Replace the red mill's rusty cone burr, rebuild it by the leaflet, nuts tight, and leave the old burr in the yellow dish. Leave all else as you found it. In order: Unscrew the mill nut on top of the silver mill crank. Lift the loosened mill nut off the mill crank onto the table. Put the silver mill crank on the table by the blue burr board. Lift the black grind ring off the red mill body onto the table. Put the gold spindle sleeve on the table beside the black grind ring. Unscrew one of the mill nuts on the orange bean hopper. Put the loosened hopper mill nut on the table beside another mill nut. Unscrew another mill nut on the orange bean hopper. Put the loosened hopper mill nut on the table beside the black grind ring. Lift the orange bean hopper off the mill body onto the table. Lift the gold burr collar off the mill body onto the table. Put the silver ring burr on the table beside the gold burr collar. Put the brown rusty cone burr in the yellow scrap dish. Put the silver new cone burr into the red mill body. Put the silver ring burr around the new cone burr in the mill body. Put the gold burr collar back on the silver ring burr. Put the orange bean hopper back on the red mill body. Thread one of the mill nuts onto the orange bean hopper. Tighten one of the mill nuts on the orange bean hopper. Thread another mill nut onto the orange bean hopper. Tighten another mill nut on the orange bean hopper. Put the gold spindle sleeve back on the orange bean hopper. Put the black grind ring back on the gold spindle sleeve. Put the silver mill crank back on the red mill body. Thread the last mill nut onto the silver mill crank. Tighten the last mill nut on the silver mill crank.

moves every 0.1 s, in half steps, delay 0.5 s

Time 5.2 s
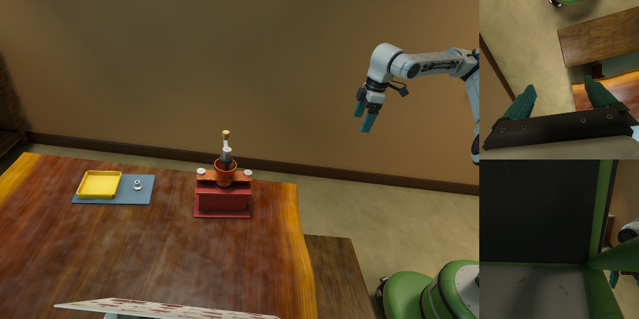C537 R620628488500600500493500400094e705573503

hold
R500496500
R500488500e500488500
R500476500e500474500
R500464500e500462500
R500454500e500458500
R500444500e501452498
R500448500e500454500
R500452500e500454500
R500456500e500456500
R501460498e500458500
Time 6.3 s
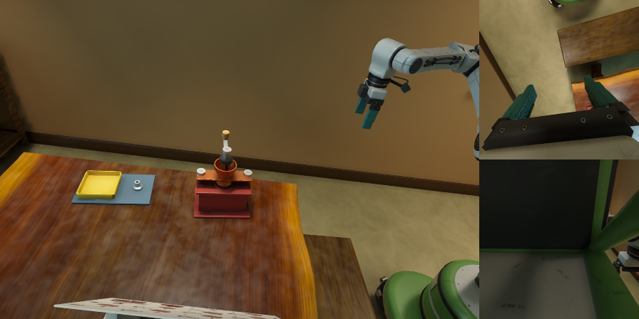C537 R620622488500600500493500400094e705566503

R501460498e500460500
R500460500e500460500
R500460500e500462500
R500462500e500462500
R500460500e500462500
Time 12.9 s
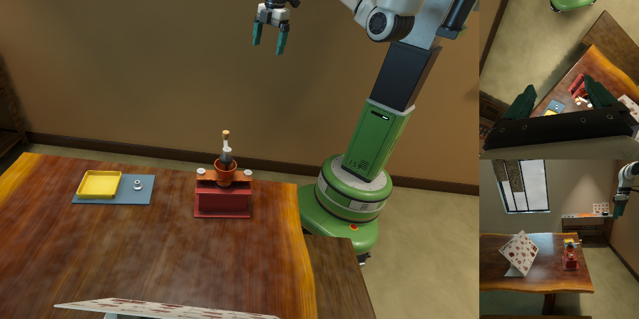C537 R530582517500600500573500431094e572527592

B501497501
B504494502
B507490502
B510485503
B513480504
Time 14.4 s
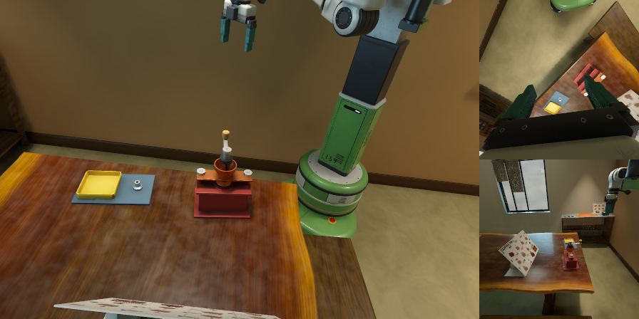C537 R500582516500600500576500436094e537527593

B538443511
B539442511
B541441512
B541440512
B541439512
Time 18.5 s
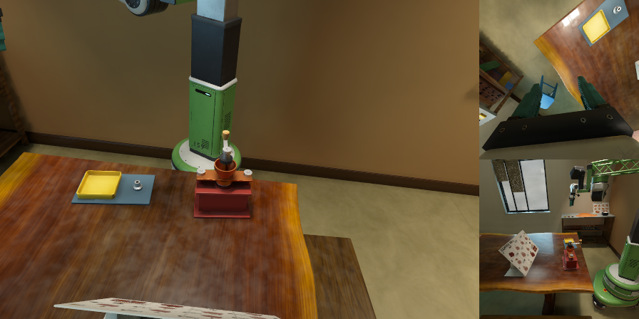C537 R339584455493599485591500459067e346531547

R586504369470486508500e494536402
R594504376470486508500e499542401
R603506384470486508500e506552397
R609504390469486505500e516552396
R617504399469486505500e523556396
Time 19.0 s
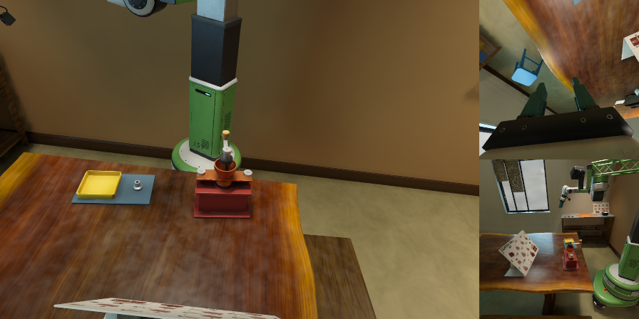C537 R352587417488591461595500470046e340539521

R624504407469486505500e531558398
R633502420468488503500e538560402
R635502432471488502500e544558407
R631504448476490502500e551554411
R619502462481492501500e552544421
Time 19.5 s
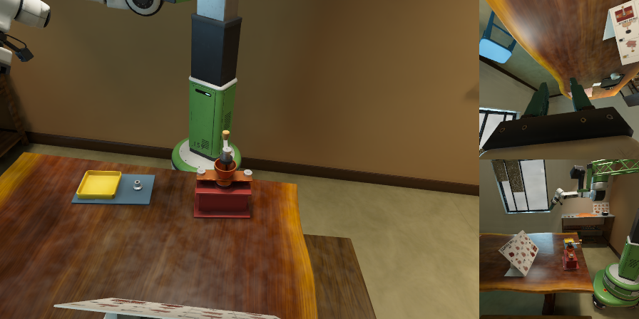C537 R378588386488577438598500482042e342551493

R593502475488494500500e541524440
R564502484
R533502494
R513500498
hold
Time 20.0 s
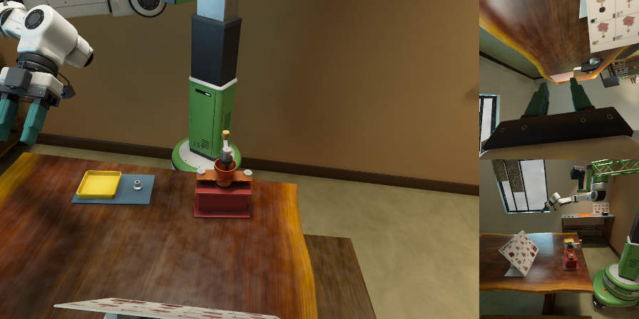C537 R411589367493560421600500492042e354564469

hold
hold
R504498500
R511496497498498499500
R519496495498498496500
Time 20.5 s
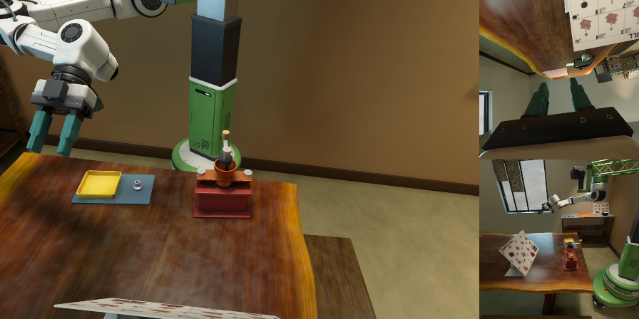C537 R423590364495558418600500494042e358566463

R526494494499498495500
R534492492499496493500e520516481
R543490490499496493500e524522479
R550492489499496493500e527528476
R557490489499494490500e531526474
R562490489500494488500e534528473
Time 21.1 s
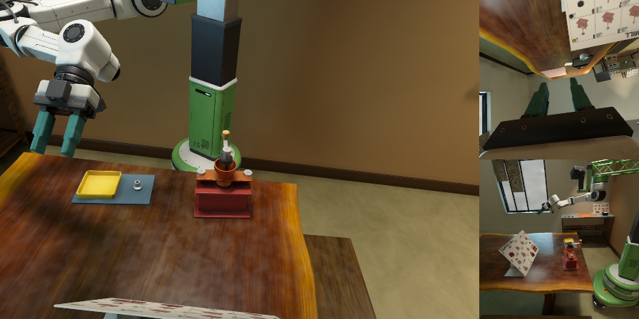C537 R426589363497557418600498495042e360567461

R569490491501494487500e543532469
R577492491502492485500e547536469
R580492493502492485500e552538470
R584492495503492483500e558542471
R589492498504492481500e564544472
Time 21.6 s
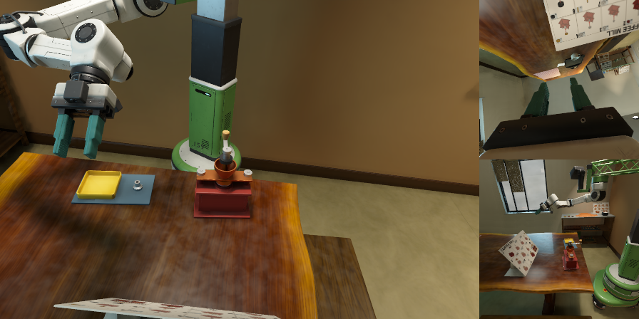C537 R440587360506556418599489500042e367573454

R589492498504494481500e569546475
R586488498502496480500e575548478
R575480497499498481500e579550483
R556468491497504482500e580548486
R526452483493512484500e577544491
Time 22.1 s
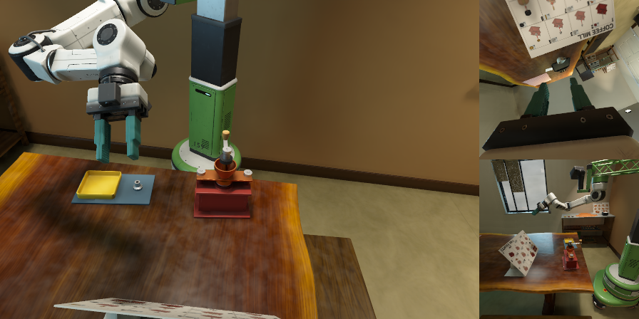C537 R461585358520557420597474506042e382583446

R487436474487522486500e569536496
R443422470483532490500e556530499
R403414472479542493500e546524501
R368410478479550493500e538518501
R339414491482558492500e534514501
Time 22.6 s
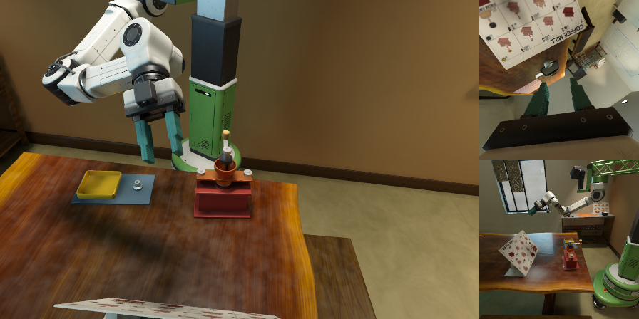C537 R477578356527552419591459505042e402595441

R325426508484564491500e531512502
R323442528487566490500e531512502
R333454543491564488500e535508499
R356466551494558483500e542502494
R389472549494550478500e549496491
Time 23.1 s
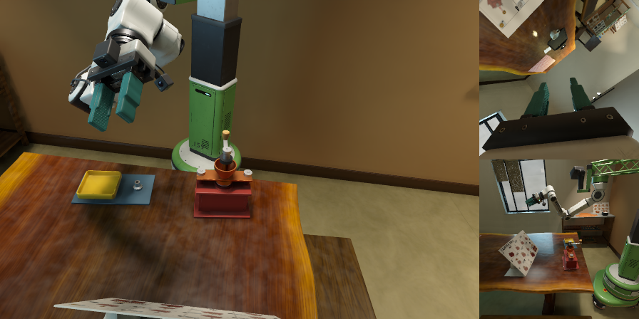C537 R450557350497536407584451478042e414601441

R425474542493540473500e558488487
R464472530490528469500e572480483
R500470516488516465500e583472483
R529472502485506462500e593466486
R544474495486500460500e599464492
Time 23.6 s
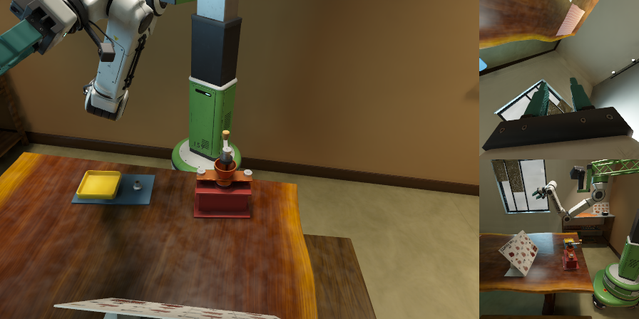C537 R411546360455534417556438445042e424602440

R554484494487498458500e600464497
R558494496490498457500e600466506
R560506500493500457500e601466516
R563516503496504454500e602466523
R566528510499506453500e600470531
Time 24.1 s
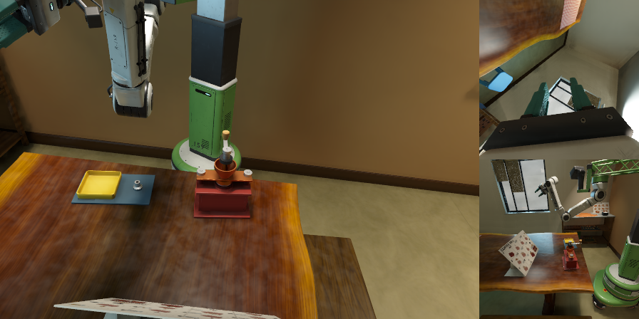C537 R412540364458540419525419447042e445595437

R567540515503508454500e597470539
R569548521510512455500e593472546
R570556526513514457500e589470551
R574564531517514459500e585474557
R578570537520512461500e580474562
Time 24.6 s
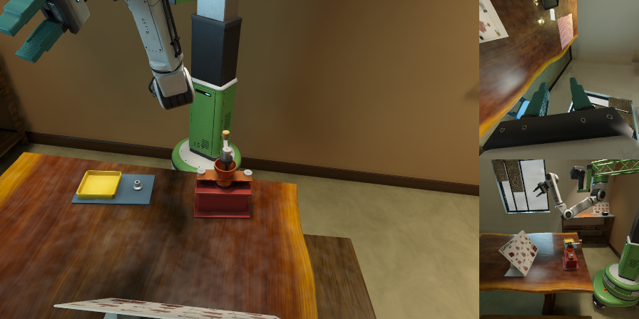C537 R428543364475549416489413452042e472587441

R580574541523512465500e575474566
R582578547525512468500e569476569
R585578553528512472500e564478573
R584578559528510475500e557478574
R583578564528510479500e550478574
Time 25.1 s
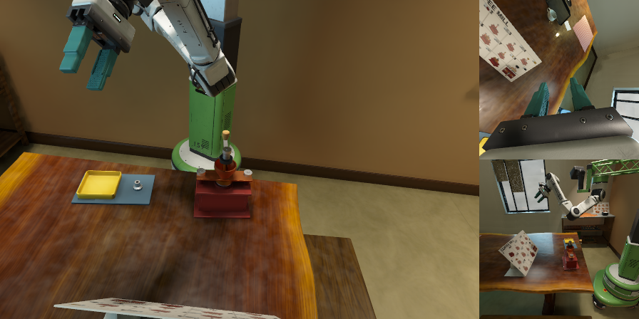C537 R447559370489565425452430447042e495580455

R580576569530508483500e548476578
R578574572530508487500e540480576
R574570577529506489500e534482574
R570568579530506492500e531482575
R564564582528504495500e523484568
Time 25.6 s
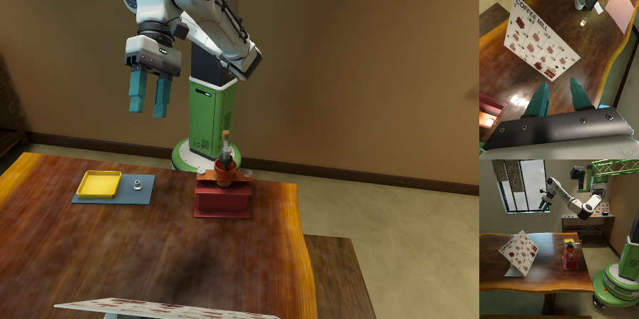C537 R469579384501582443432458440042e511575474

R557558581527504497500e520486566
R551552580526504499500e516488564
R547548580523502499500e514482563
R541544577521500503500e510486559
R535540573520500505500e507488552
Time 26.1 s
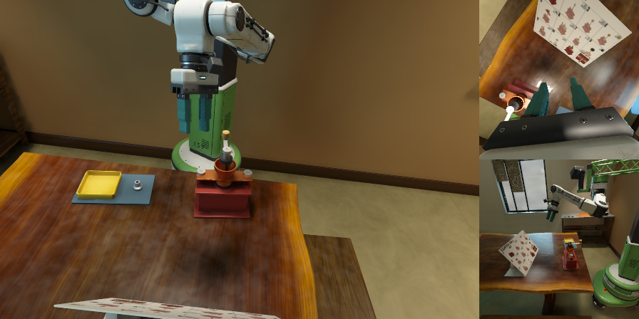C537 R488598404506594465426481436042e520570494

R530534565519500504500e506488547
R524530562516500504500e503490543
R519526555513500505500e502492538
R516522548511500504500e501494535
R513518542510500503500e499498530
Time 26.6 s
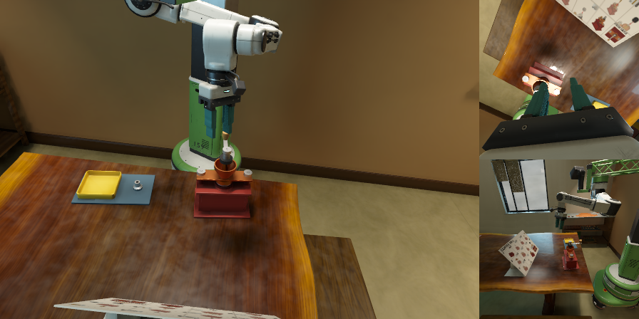C537 R500611424505599485424494435042e524567510

R510514535508500502500e499498522
R507512527508500502500e500496516
R504508516e500498512
R504502509502500501500e501496507
hold
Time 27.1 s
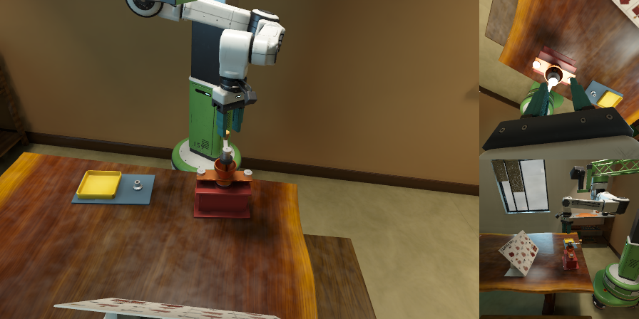C537 R505617438501600496425499434042e524565520

hold
R498500499
hold
hold
hold
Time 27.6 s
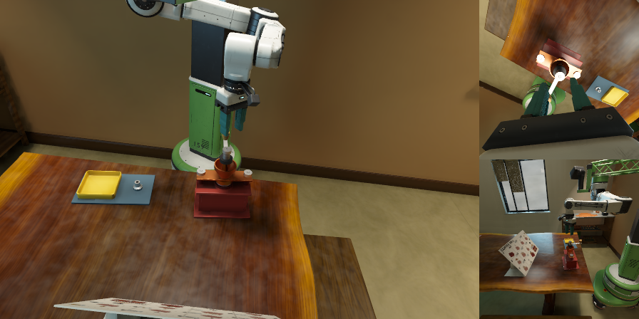C537 R507619442500600500425500434042e524564523

R495520504500518500500
R492544509500538500500
R491562511502556501500
R493566508500566500500
R495564504500558500500
R496556502500540500478
R500538500500520500500
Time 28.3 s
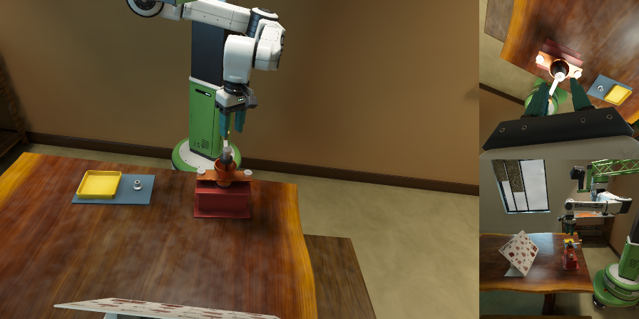C537 R506624443500600500417500445042e524567524

R500522500
hold
hold
hold
hold
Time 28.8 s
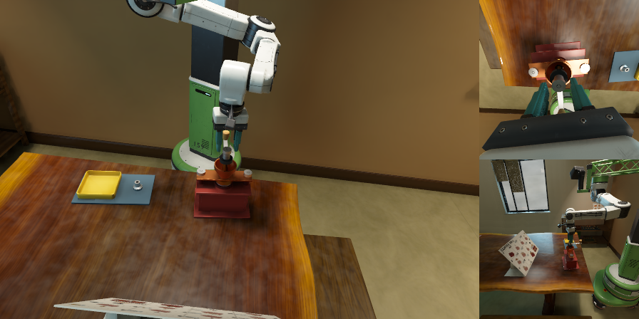C537 R505639444500600501401500484042e522573524

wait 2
R499498502500454500500
R500498500500410500500e495516504
R500498500500390500500
R500498500500388500500
R500498500500388500500
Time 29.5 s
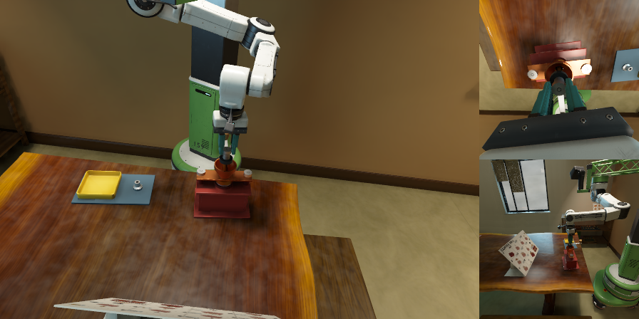C537 R505640444500600500401500484026e522574524

R499498502500388500500
R499498502500388500500
R499498502500388500500
R499498502500386500500e487530499
R499498502500386500500
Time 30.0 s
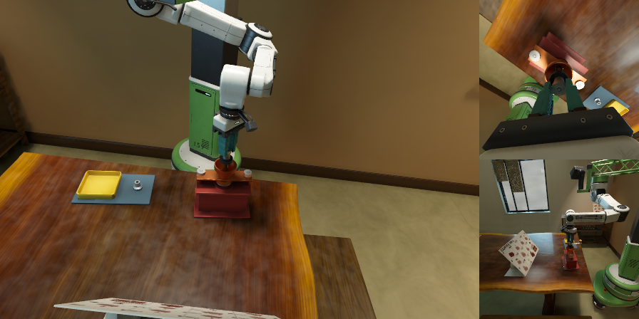C537 R505640444500600500452500412026e520580525

R499498502500388500500e492518498
R499498502500388500500e497508498
R499498502502388501500e501498498
R499498502502388501500e501498498
R499498502502388501500e503496499
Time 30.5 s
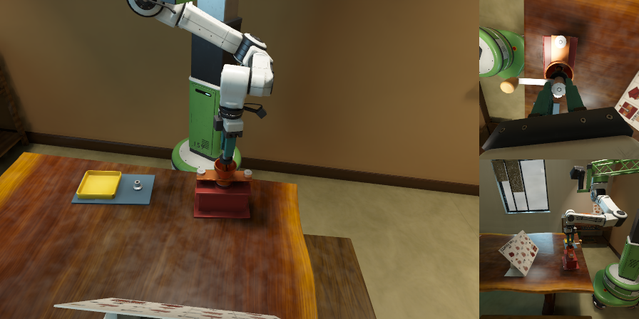C537 R505640444500600500550500413026e517589526

R499498502502388501500e501500498
R499498502502388501500e501496498
R499498502502388501500e500500500
R499498502500388500500e501496498
R499498502500388500500e500500500
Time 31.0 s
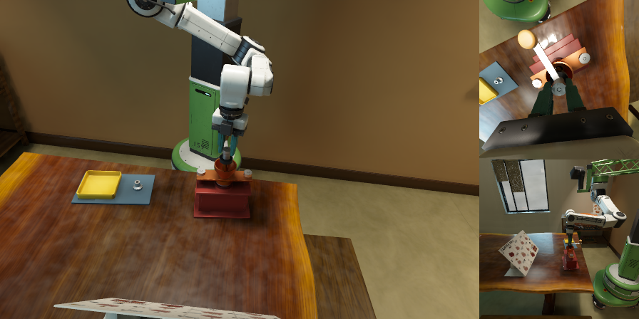C537 R505640444500600500600500496026e516590526

R499498502502388501500e497506498
R499498502502388501500e499502497
R499498502500388500500e500502500
R499498502500388500500e502496501
R499498502500388500500e498502499
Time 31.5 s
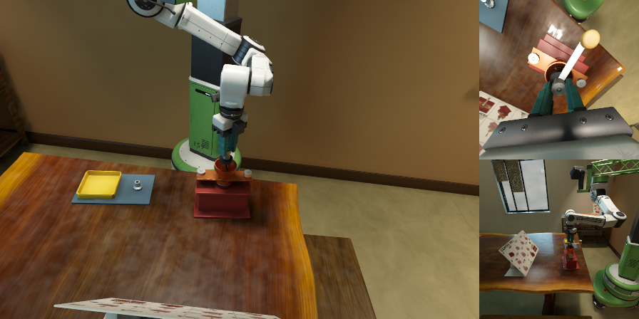C537 R505640444500600500556500583026e516590526

R499498502500394500513e503494499
R499498502500424500500
R499498502500458500500
R500498500500480500500
R500500500500498500500
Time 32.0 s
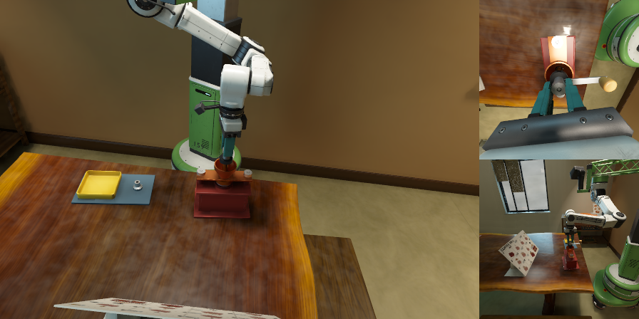C537 R505640444500600500460500592026e516591526

R500500500500542500500e509480500
R500500500500586500500
R500500500500610500500e517458498
R500500500500616500500
R500498500500616500500
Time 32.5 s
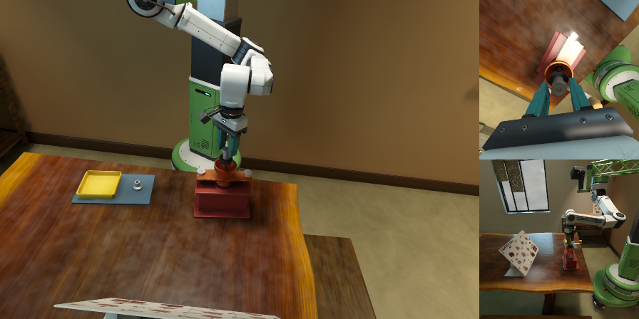C537 R505639444500600500429500570039e516591526

R500498500500614500500e513464498
R500500500500614500500
R500498500499616502500
R498500499499616502500e511466497
R500498500500616500500
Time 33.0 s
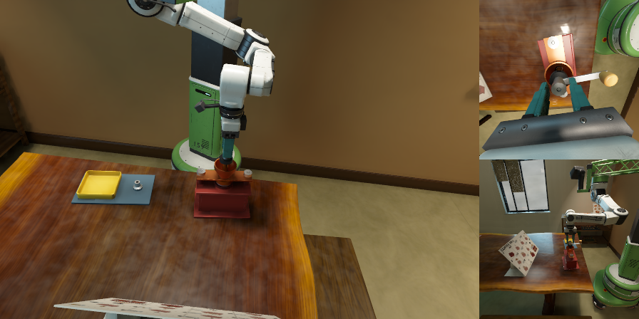C537 R505640444500600500512500599039e519582525

R500500500500616500500
R499500502500616500500
R499500502500614500500e506472497
R500498500500614500500
R500498500500616500500
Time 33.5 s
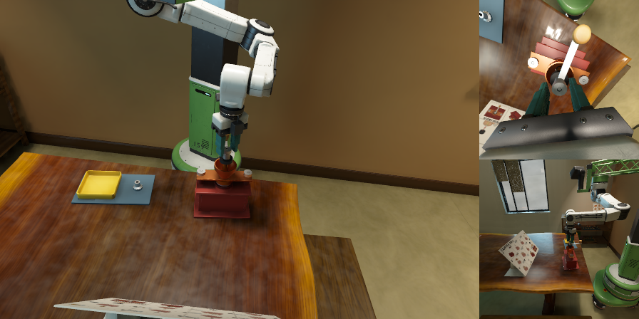C537 R505640444500600500592500540039e522573524

R500500500500616500500
R500500500499616502500e505476496
R500500500499614502500
R502498501498614499500
R499498502498616499500
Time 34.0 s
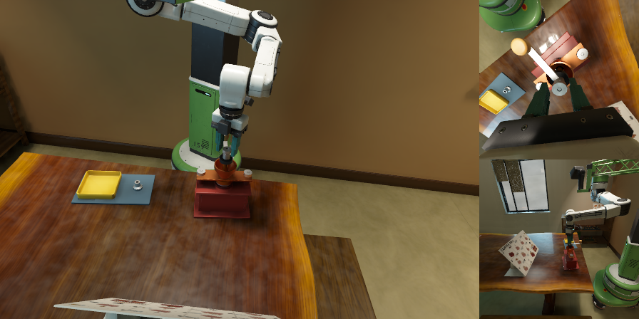C537 R505639444500600501580500441039e524567523

R500498500500616500500e503480495
R500500500500616500500
R500500500500614500500e503478495
R499500502500608500483
R498498499499576502500
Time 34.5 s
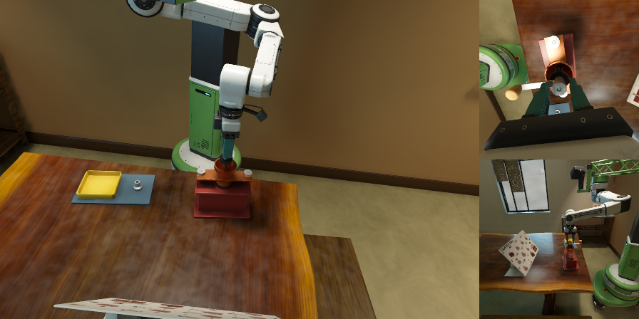C537 R505639444500600500489500401039e525562522

R500500500499538502500
R502500501500512500500
R500500500
hold
hold
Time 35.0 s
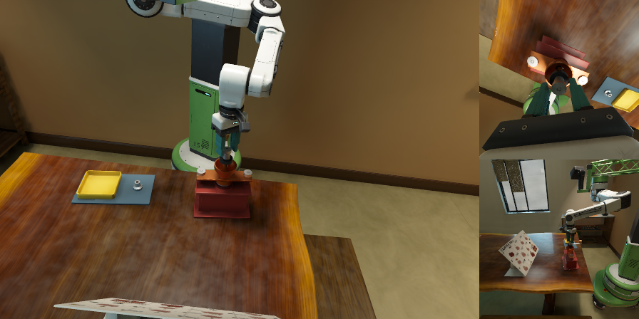C537 R505640444500600500414500449039e525558521

R500498500500500500495
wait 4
R498498499
hold
hold
R498496499500454500500
R498496499500408500500e499506502
R498496499500386500500
R498496499500386500500
R500496500500386500500
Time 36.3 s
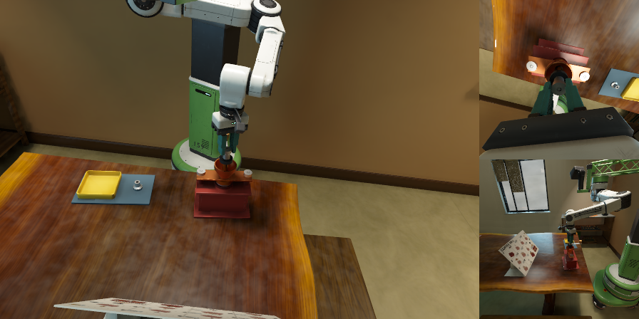C537 R505640444500600500411500454026e525558521

R500496500500386500500e498514503
R500496500500384500500
R500496500502384501500
R500496500502386501500e497516501
R499496502500386500500
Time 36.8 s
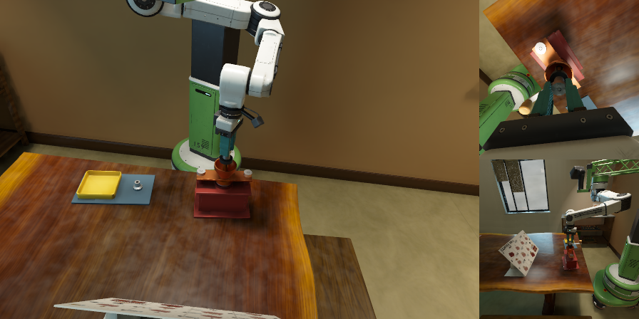C537 R505640444500600500484500401026e525562522

R499496502500386500500
R499496502500386500500e495522501
R499496502502386501500
R499496502502386501500e495522504
R499496502502386501500
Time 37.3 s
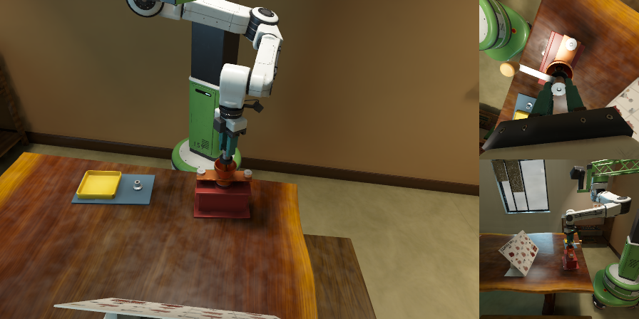C537 R505639444500600500577500436026e524566523

R497496501500386500500e494524503
R497496501500386500500
R497496501500386500500e494524503
R497496501500386500500
R497498501499386502500
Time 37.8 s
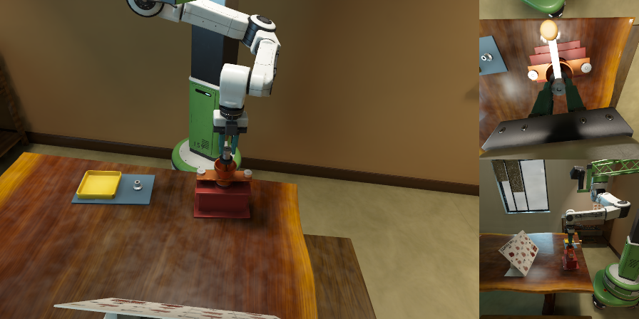C537 R505639444500600500595500533026e522573524

R497498501499386502500e489530503
R497498501499386502500
R497498501500386500500
R497498501500392500513e485534498
R497498501499422502500
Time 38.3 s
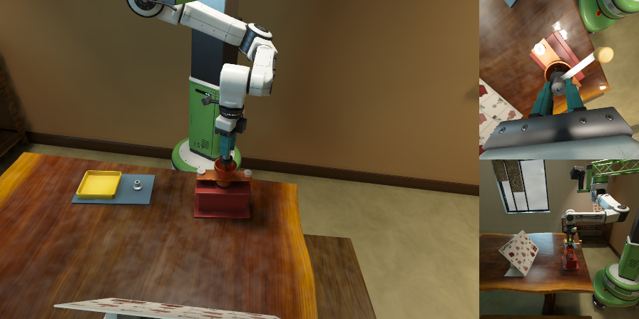C537 R505639444500600500521500598026e520581525

R497498501499456502500
R497498501500480500500
R500500500500498500500
R501500498500542500500
R500500500500588500500e514468499
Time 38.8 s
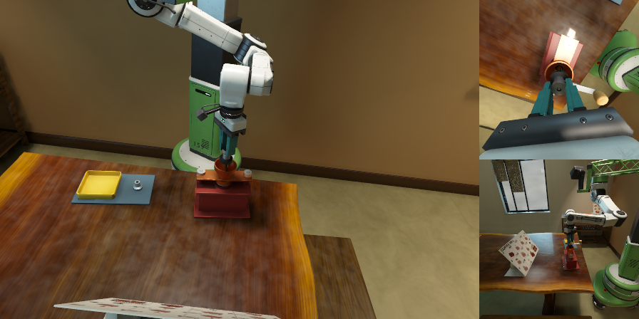C537 R505639444500600500434500575026e517589526

R500498500500612500500
R500498500500616500500e516460500
R498500499500616500500
R500500500500614500500e513464498
R499500502499614502500
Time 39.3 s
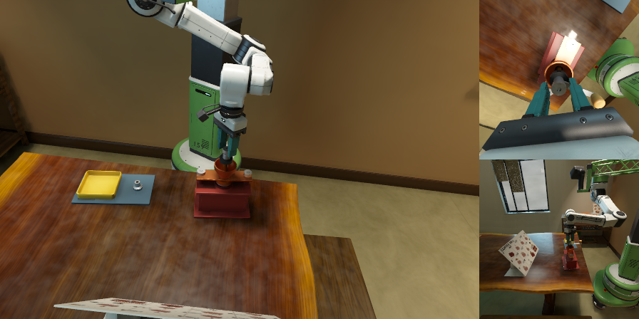C537 R505639444500600500451500587039e518587525

R500498500500616500500
R500498500500616500500e508470493
R500498500500616500500
R500500500500614500500e509466496
R500500500500614500500
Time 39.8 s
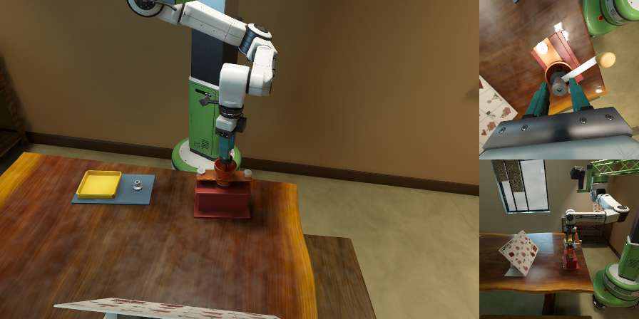C537 R505639444500600500551500586039e521577525

R500500500500616500500
R499498502500616500500
R499498502500616500500e505474496
R500498500500616500500
R500500500500616500500
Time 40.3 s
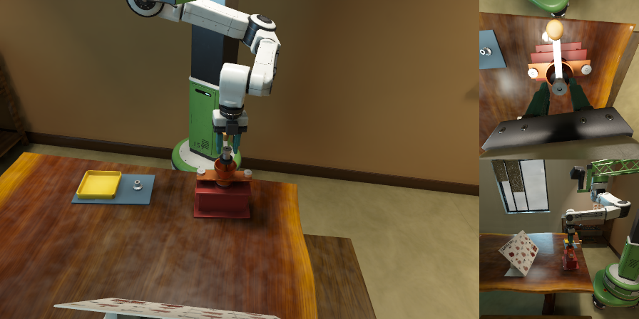C537 R505639444500600500600500500039e523570524

R500500500500614500500e503482495
R500500500500614500500
R500500500500616500500e503480495
R500498500499616502500
R500498500499616502500
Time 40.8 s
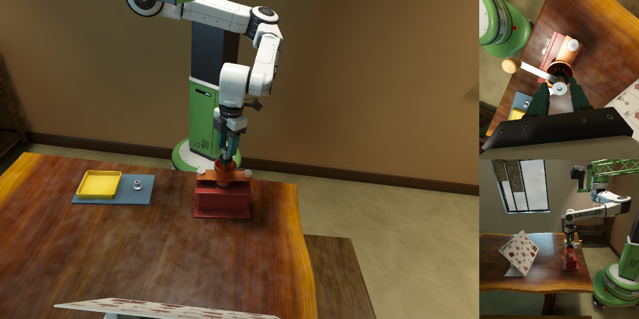C537 R505639444500600500549500413039e524564523

R500500500500614500500e503478495
R499500502500608500483
R500498500500576500500
R500498500500538500500
R500500500
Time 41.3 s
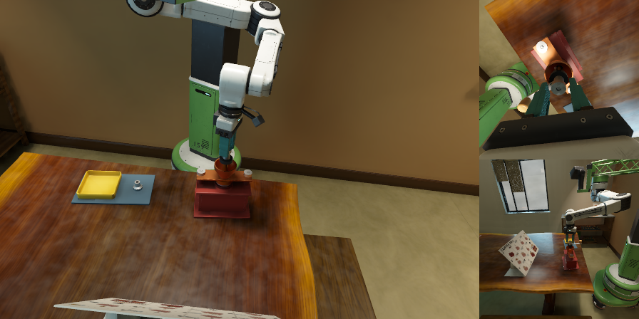C537 R505639444499600500450500413039e525560522

hold
hold
hold
hold
R498500499500500500497
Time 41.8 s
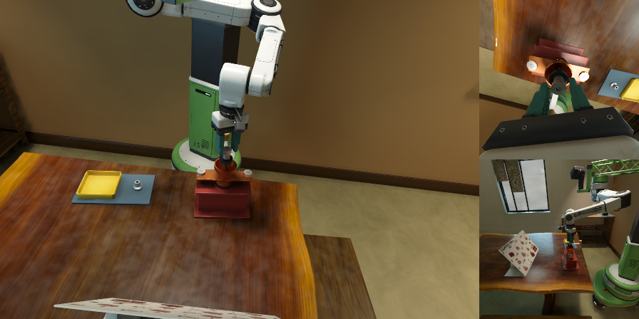C537 R505639444500600500411500454032e525557520

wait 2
R498500499500454500500
R498500499500410500500
R498500499500388500500e499514506
R498500499498384499500
R498500499500384500500e499514506
R498500499500384500500
R498500499500384500500
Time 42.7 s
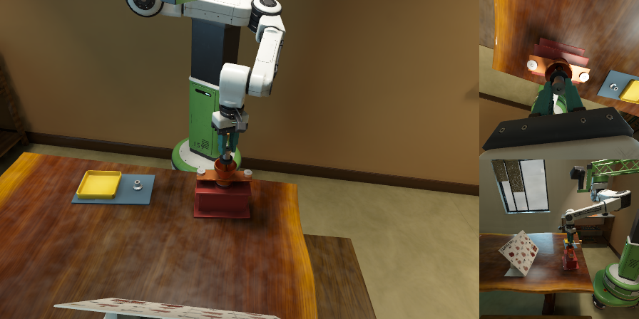C537 R505639444500600501423500436025e525559521

R498498499500384500500e498516503
R498500499500384500500
R498500499500384500500
R498500499500384500500e496524507
R497500501500384500500
